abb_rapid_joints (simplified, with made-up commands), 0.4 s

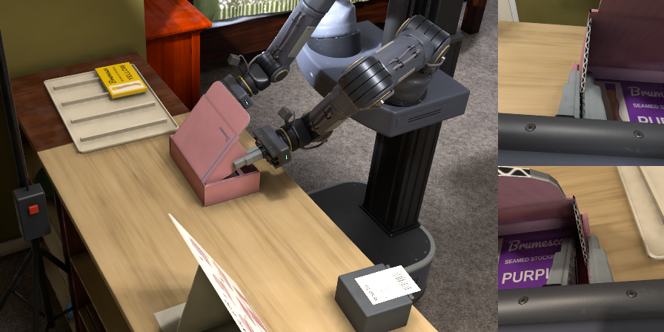R joints -60 80 -41 118 32 -42 25, 522 -58 829, 86 -7 -50, -9 -100 -1, 14. L joints 24 73 17 120 -12 -84 -40, 537 151 820, 97 -5 -24, -6 -100 0, 2. Torso joints 514. Base. Camera 1226 1353 1870, -41 -68 -61, -87 49 4
T_ROB_R: MoveAbsJ [-60.1,79.6,-40.6,118.2,31.6,-41.5,24.5], v10, fine, tool0;
T_ROB_R: g_MoveTo 14.4;
T_ROB_L: MoveAbsJ [24.1,72.7,17.3,120.4,-11.8,-83.9,-39.7], v10, fine, tool0;
T_ROB_L: g_MoveTo 2.3;
Set_torso [513.5];
Set_base [0.0,0.0,0.0];

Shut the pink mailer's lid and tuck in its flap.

T_ROB_R: MoveAbsJ [-67.4,73.8,-40.0,127.0,36.1,-40.9,24.1], v150, fine, tool0;
T_ROB_R: g_MoveTo 23.4;
T_ROB_L: MoveAbsJ [24.2,72.7,17.4,120.2,-11.7,-83.4,-39.6], v10, fine, tool0;
T_ROB_L: g_MoveTo 3.0;
Set_base [0.0,0.1,0.0];
